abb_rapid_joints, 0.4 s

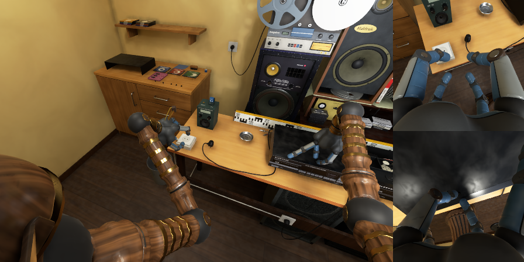R joints 12 57 -18 52 16 -107 160, 883 -306 125, 0 0 -100, -92 -38 0, 13, tips 0 -16 179, 146 0 158, 0 17 179, -145 0 158. L joints -32 35 72 122 6 -111 75, 701 367 197, 66 -24 -71, 23 -84 50, 62, tips 0 41 179, 40 0 178, 0 -40 179, -41 0 179. Torso joints 322. Camera 116 32 814, 69 29 -66, 39 -92 0
T_ROB_R: MoveAbsJ [12.4,57.2,-18.4,51.7,16.3,-106.7,160.2], vmax, fine, tool0;
T_ROB_R: g_MoveTo 13.4;
T_ROB_R: Set_thumb [0.0,-15.6,179.2];
T_ROB_R: Set_index [145.7,0.0,157.6];
T_ROB_R: Set_middle [0.0,17.5,179.0];
T_ROB_R: Set_ring [-145.2,0.0,158.4];
T_ROB_L: MoveAbsJ [-32.1,35.5,71.6,121.9,6.0,-110.9,75.4], vmax, fine, tool0;
T_ROB_L: g_MoveTo 61.9;
T_ROB_L: Set_thumb [0.0,41.2,179.0];
T_ROB_L: Set_index [40.3,-0.1,178.4];
T_ROB_L: Set_middle [0.1,-40.3,178.5];
T_ROB_L: Set_ring [-40.7,-0.1,179.0];
Set_torso [321.8];

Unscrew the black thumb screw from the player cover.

T_ROB_R: MoveAbsJ [12.9,57.1,-20.0,51.0,17.3,-105.5,162.8], vmax, fine, tool0;
T_ROB_R: g_MoveTo 0.0;
T_ROB_R: Set_thumb [0.0,-8.0,179.2];
T_ROB_R: Set_index [146.1,0.0,158.2];
T_ROB_R: Set_middle [0.0,9.2,179.1];
T_ROB_R: Set_ring [-146.6,0.0,157.7];
T_ROB_L: MoveAbsJ [-32.0,35.6,71.4,122.0,5.9,-111.0,75.4], vmax, fine, tool0;
T_ROB_L: g_MoveTo 62.0;
T_ROB_L: Set_thumb [0.0,41.8,178.7];
T_ROB_L: Set_index [40.6,-0.2,178.5];
T_ROB_L: Set_middle [0.6,-40.8,178.4];
T_ROB_L: Set_ring [-41.2,0.0,179.1];
Set_torso [320.3];
